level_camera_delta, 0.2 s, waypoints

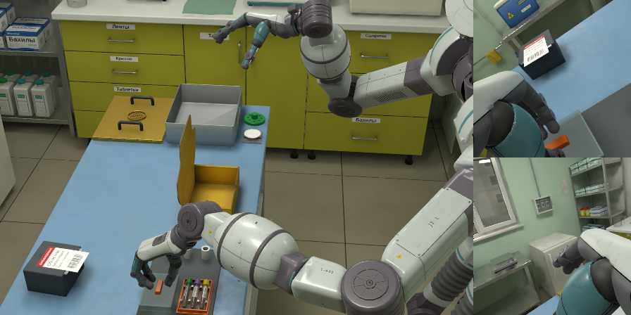R -15 777 1737, -72 63 -29, -54 -23 81, 119, tips 21 -14 152, 30 130 154, 6 130 155. L -201 1187 1244, 0 100 0, 99 0 -10, 23, tips 22 -37 153, 30 -80 154, 6 -81 154. Base. Camera 1247, 0 55 84, 100 0 0

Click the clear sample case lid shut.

R500500500t500500500i500500500 L500500500500500500502t500502500i500498500m500499500 B500500500
